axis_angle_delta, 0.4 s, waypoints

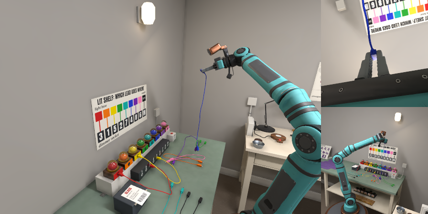R 511 -142 603, 89 26 -37, -28 96 0, 12. Camera 6 828 681, 64 -71 -29, -74 -67 1

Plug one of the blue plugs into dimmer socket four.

position: -0.2 0.0 0.0; gripper: 0.0
